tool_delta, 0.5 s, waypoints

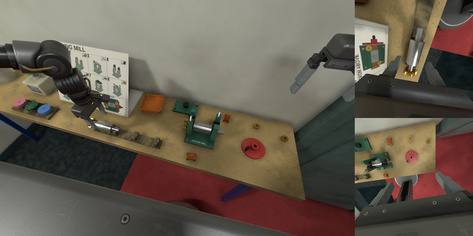R 349 256 264, 0 100 0, 98 0 -21, 110. L -342 531 378, 0 100 0, -29 0 -96, 65. Base. Head 12 54. Camera 1483, 0 81 59, 100 0 0

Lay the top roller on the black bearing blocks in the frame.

R500500500 L501500556501500500500 B500500500
